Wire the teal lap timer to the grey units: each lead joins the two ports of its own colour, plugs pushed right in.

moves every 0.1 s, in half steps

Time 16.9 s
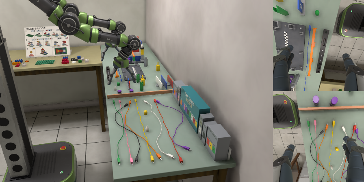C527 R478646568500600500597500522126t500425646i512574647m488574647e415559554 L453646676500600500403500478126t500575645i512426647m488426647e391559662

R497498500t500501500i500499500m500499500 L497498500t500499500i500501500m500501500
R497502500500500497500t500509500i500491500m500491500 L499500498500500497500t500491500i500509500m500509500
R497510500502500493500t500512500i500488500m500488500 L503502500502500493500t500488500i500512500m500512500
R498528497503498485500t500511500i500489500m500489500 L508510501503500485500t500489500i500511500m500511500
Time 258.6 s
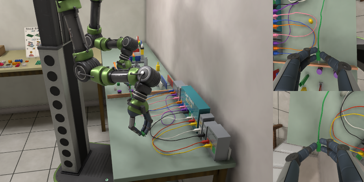C527 R507653457513599495582492556005t500488645i512511647m488511646e442606517 L490654580528591471404528497005t500511645i512489647m488489647e426605653

R540486514502490499500 L539486504495508484500
R522492508502494499500 Li500506498
L508496501
L501498502
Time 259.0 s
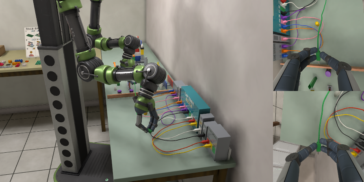C527 R512652459514599497580491560005t500488645i512511647m488511646e445606516 L495652580533589467406535499005t500511645i512489646m488489647e426606652

R498498501
hold
hold
B501497501
B504489504
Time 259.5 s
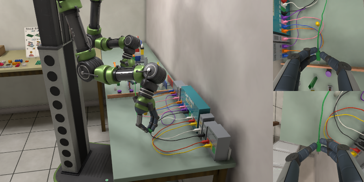C527 R513651458514599497579491560005t500488645i512511647m488511646e446606515 L495652580533588467406535499005t500511645i512489647m488489647e426606652

B508477510
B512465515
B516455519
B519447522
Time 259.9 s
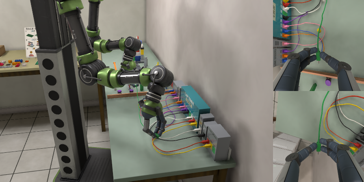C527 R521651447514599497577491564005t500488645i512511647m488511646e450606503 L498652568535588469406535495005t500511645i512489647m488489647e426606639

B521441524
B522439525
B522439525
B521442525
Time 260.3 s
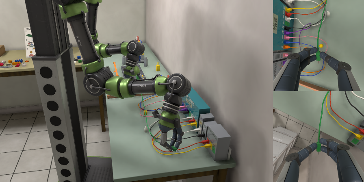C527 R535652428514599499572491569005t500488645i512511647m488511646e461606479 L504652547537589472407535488005t500511645i512489647m488489647e426606613

L498500504 B519447523
B516455519
B513464515
B509476510
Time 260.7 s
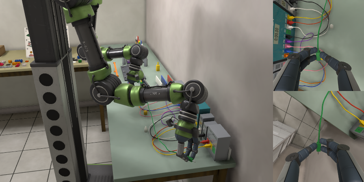C527 R547652415514599500568491573005t500488645i512511647m488511646e470606462 L509652532538589474408535483005t500511645i512489647m488489647e428606593

B504488505
hold
hold
hold
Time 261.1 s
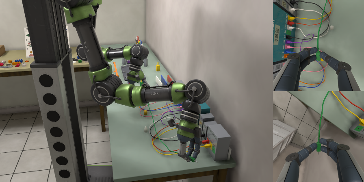C527 R547651415514599499568491573005t500488645i512511647m488511646e471606459 L509652533539588474408535483005t500511645i512489647m488489647e428606590

hold
hold
hold
hold
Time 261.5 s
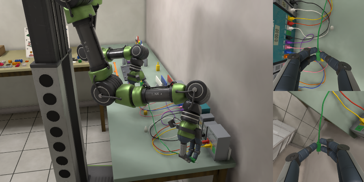C527 R548652415514599500568491573005t500488645i512511647m488511646e472606459 L510652532538589474408535483005t500511645i512489647m488489647e429606590

hold
hold
hold
R502498506500496500500 L504498499500504497500
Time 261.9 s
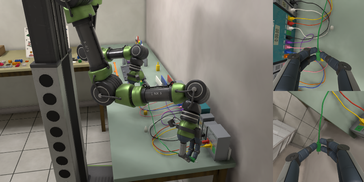C527 R547652415514599499568491573005t500488645i512511647m488511646e472606459 L509652532539588474408535483005t500511645i512489647m488489647e428606590

R509498511501490502500 L513500497502508496500
R517498522503480500500 L529500492502516490500
R525498534504472502500 L542500489502524486500
R532500546505462503500 L557500485504530479500
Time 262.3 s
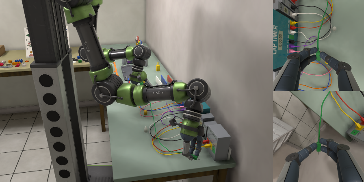C527 R551652419513599502559490580005t500488645i512511647m488511646e472606460 L515652530541587471409540492005t500511645i512489647m488489647e431606588

R538502554505456503500 L565504482507536477500
R541506557507452502500 L569506478511538476500
R540508560507450502500 L571508477514538479500
R539510561508450504500 L570510475516538482500
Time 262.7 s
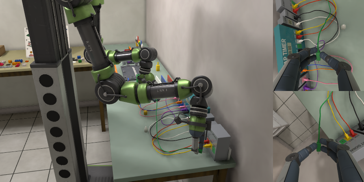C527 R557653428509599509536488593005t500488645i512511647m488511646e475605461 L526653527545583467415551514005t500511645i512489647m488489647e439608584

R539512561508450504500 L568512476519538482500
R537514562508450504500 L567516475522538485500
R537518562507450502500 L566518473524536486500
R536522564507450502500 L566518473524536488500
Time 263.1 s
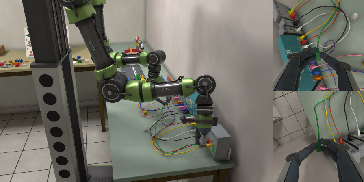C527 R564656439503599515508485598005t500488645i512511647m488511646e478604463 L538656523545583468425555538005t500511645i512489647m488489647e450609578

R536528561507452502500 L564516474525536490500
R532544556508454504500 L558514477525534493500
R529560546507458502500 L551512480525532493500
R519568531506466501500i500493497 L534508488519524495500
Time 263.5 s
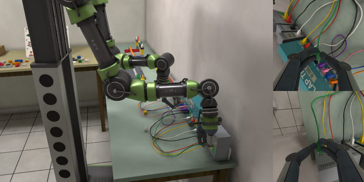C527 R569664447496598519483481597005t500488645i512511647m488511646e482603464 L548659519542586471437551559005t500511645i512489647m488489647e461608571

R510564515503476500500t500508497i500492497m500492497 L519502495512516496500
R503546507t500510496 L507498499506510498500
R500530503502494499500i500491496m500491496 L500498500503506498500
R500516503t500507498i500494498m500494498 L498498501
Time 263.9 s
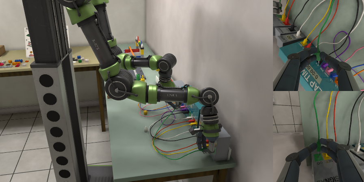C527 R570671449494598520475479595005t500489645i512511647m488511646e483602464 L550659518542587472441549564005t500511645i512489647m488489647e464607569

hold
hold
Rt500507497
hold
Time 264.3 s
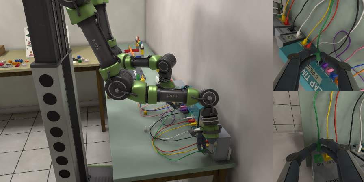C527 R570672449495598520475479595005t500489645i512511647m488511647e483602464 L550659518542586472442549565005t500511645i512489647m488489647e464608569

hold
R503498500500496500500
R507498499500492500500
R513498500500490500500
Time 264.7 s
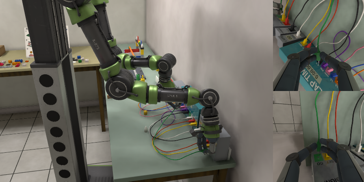C527 R571672449494598520473479594005t500489645i512511647m488511647e484602464 L550659518542586472442549565005t500511645i512489647m488489647e464608570

R516500500498490501500
R517498502
R517498505
R514498504
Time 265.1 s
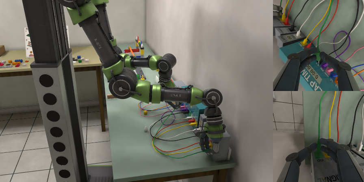C527 R574672449493598519469479593005t500489645i512511647m488511647e487601464 L550659518542586472442549565005t500511645i512489647m488489647e464608570

R508498504
hold
Rt500508497i500492497m500492497
Rt500509496i500491496m500491497
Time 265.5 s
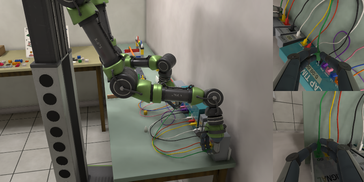C527 R574672449493598519469479593005t500489645i512511647m488511647e488600464 L549659518542586472442549565005t500511645i512489647m488489647e464608570

Rt500511495i500490496m500490496
hold
hold
R507498502t500514494i500487495m500487495
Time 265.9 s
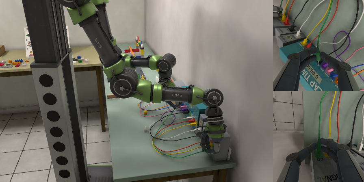C527 R574672449493598519469479593005t500489644i512511647m488511647e488600464 L550659518542586472442549565005t500511645i512489647m488489647e464608569

R511496501t500515493i500486494
R518496503m500487494
R522494505
R525494506
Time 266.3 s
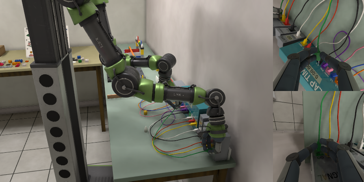C527 R576672449492598519470479593004t500490644i512511647m488511646e490599464 L549659518542586472442549565005t500511645i512489647m488489647e464608569

R531492506
R529494505
R527494504
hold
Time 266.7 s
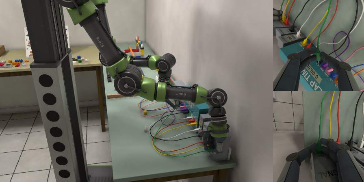C527 R577672449491598519470479593004t500490644i512512647m488511646e493598464 L549659518542586472442549565005t500511645i512489647m488489647e464607569

R524492504
R520492502
R514494502
R506494501
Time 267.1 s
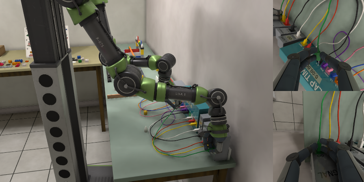C527 R577672449492598519469479593004t500490644i512512647m488511646e493598464 L549659518542586472442549565005t500511645i512489647m488489647e464607569

R498496501
R494496499
R492496499
hold
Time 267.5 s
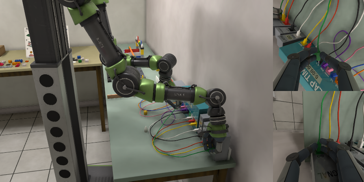C527 R577672449493598519469479593004t500490644i512511647m488511646e491599464 L550659519542586472442549565005t500511645i512489647m488489647e464607569

R493498501
Rt500510496i500490496m500490496
Rt500511495i500489495m500489496
Rt500513494i500487495m500488495
Rt500515493i500486494m500486494
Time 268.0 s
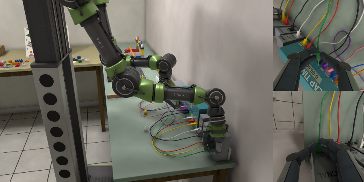C527 R577672449493598519469479593004t500490644i512511647m488511647e490600464 L550659519542586472442549565005t500511645i512489647m488489647e464608570

R493496501t500513494i500488495m500488495 L498500501501502502500
R493490501t500505497i500495497m500494497 L501500502503504500500
R493478501500502500500t500497500i500502499m500502499 L505502503504512502500
R492464499500504500500t500494501i500505500m500504500 L511506504508520504500
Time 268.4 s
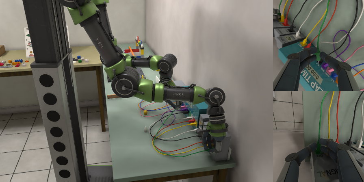C527 R576671449493598519470479593005t500488644i512510645m488512646e489600464 L550659519541587472443548567005t500511645i512489647m488489647e464607569

R486454498502514499500t500494501i500507501m500504500 L517510505512528506500
R475458497502526499500t500496501i500504501 L522514505516534507500
R463466496503540500500 L524516504517538509500
R455474495501546502500 L524516504520538512500
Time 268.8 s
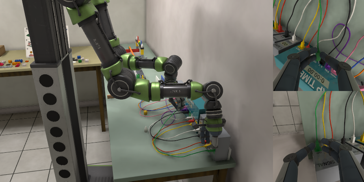C527 R572664449497598521485479596015t500483645i512515646m488516646e486601464 L554662519531591473456539581005t500511645i512489647m488489647e470606566

R451478493501550502500 L521518504521538514500
R451478493503550500500 L518518503522536515500
R451480493503550500500 L514520502521536517500
R452478495503550500500 L511520501522536518500
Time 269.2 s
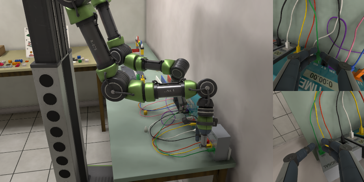C527 R566661447503597522509478597015t500483645i512516646m488516646e480604464 L556665520518596478470527592005t500511645i512489647m488489647e478603561

R452480495503548500500 L508522501522536518500
R454480493503548500500 L508524501521536517500
R458482495501544502500 L506524501518534513500
R462484497501540502500 L503524500514530512500
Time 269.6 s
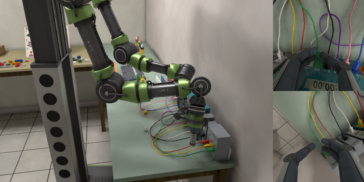C527 R558658446509597522538476589015t500483645i512516646m488516646e474605464 L558670520504599488490512599005t500511645i512489647m488489647e485599556

R470486498500530500500 L500518500512524508500
R479490499500522500500 L500512500508516507500
R486494498 L498508501505510503500
R493496501500506500500
